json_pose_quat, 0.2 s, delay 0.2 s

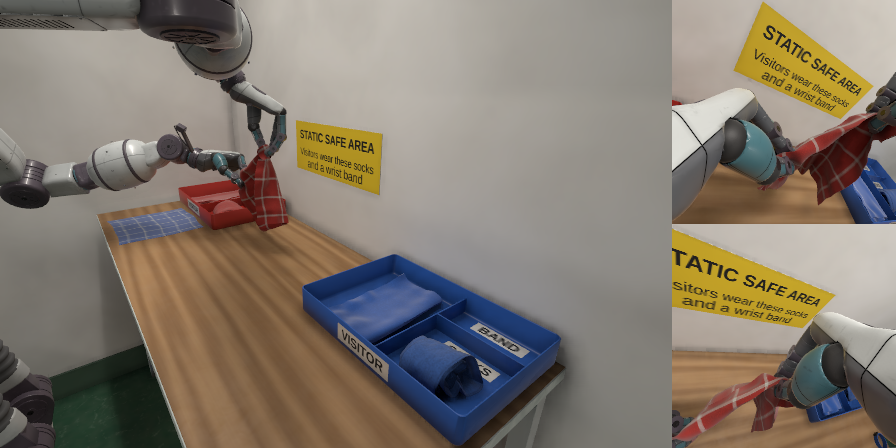R 695 -83 314, 0 -1 -100, 84 -54 0, 0, tips 21 47 154, 29 64 155, 4 58 153. L 671 44 204, 8 -89 -44, -100 -8 -1, 0, tips 21 -46 154, 32 -62 155, 7 -60 153. Base. Camera 262 -967 477, 56 75 -36, 80 -59 1
{"right": {"position": [0.695, -0.083, 0.314], "rotation": [0.001, 0.879, 0.478, -0.003], "gripper": 0.000, "thumb": [0.021, 0.047, 0.154], "index": [0.029, 0.064, 0.155], "middle": [0.004, 0.058, 0.153]}, "left": {"position": [0.671, 0.044, 0.204], "rotation": [0.355, 0.623, -0.576, 0.392], "gripper": 0.000, "thumb": [0.021, -0.046, 0.154], "index": [0.032, -0.062, 0.155], "middle": [0.007, -0.060, 0.153]}, "base": [0.000, 0.000, 0.000]}

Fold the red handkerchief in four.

{"right": {"position": [0.679, -0.087, 0.304], "rotation": [-0.002, 0.827, 0.563, -0.001], "thumb": [0.025, 0.080, 0.139], "index": [0.029, 0.039, 0.144], "middle": [0.006, 0.050, 0.148]}, "left": {"position": [0.658, 0.053, 0.211], "rotation": [0.339, 0.625, -0.611, 0.347], "thumb": [0.026, -0.081, 0.139], "index": [0.028, -0.039, 0.144], "middle": [0.007, -0.052, 0.148]}}
